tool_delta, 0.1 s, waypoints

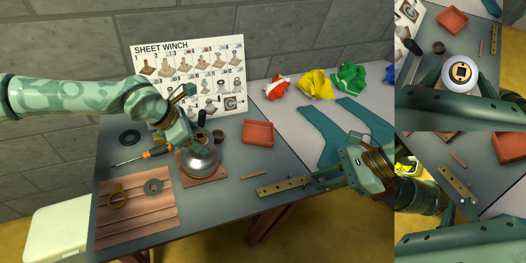R 327 456 258, -56 82 14, 24 1 97, 24. L 5 388 349, 59 79 18, 29 1 -96, 78. Base. Head 6 46. Camera 1296, 0 72 70, 100 0 0

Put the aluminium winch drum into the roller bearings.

R500500500500500499500 L498501503500500500488 B500500500 E501500
